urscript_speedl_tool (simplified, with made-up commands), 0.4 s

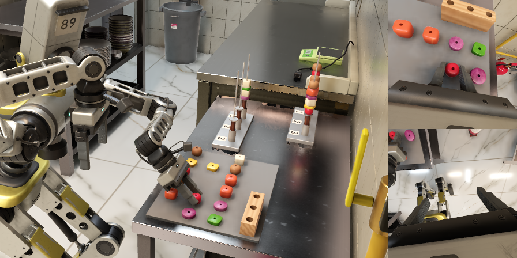R -203 536 902, 0 100 0, -14 0 -99, 110. L 42 783 1080, 68 71 -20, -29 0 -96, 32. Base. Camera 812, 2 46 89, 100 -5 0

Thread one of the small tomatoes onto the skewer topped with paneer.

right: speedl(in_tool([0.000, 0.000, 0.000, 0.00, 0.00, 0.00]), a=5)
right: rq_move(0)
left: speedl(in_tool([0.023, 0.000, -0.023, 0.00, 0.00, 0.00]), a=5)
left: rq_move(192)
set_base([0.000, 0.000, 0.000])
